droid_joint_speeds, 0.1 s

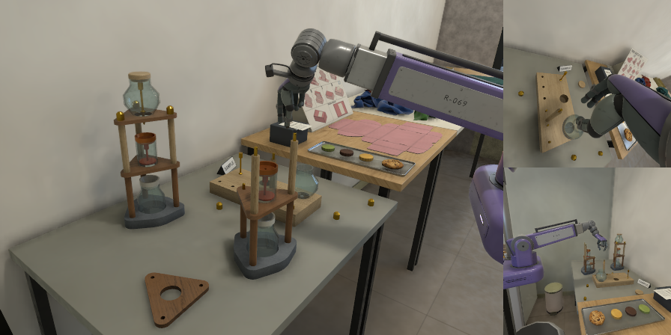R joints -4 105 44 -32 -86 60, 627 -59 294, 0 1 -100, 50 -86 0, 27, tips 15 27 122, 24 69 123, 6 69 123, -9 31 79, -18 32 71. Torso joints 602. Base. Camera 355 914 587, 32 -86 -40, -93 -36 2

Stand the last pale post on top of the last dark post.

[0.01, 0.00, -0.001, 0.01, 0.01, -0.01, 0.71, 0.000, 0.000, 0.000, 0.000, 0.000, 0.000, 0.000, 0.000, 0.000, 0.000, 0.000, 0.000, 0.000, 0.000, 0.000, 0.000, -0.004, 0.191, -0.01]
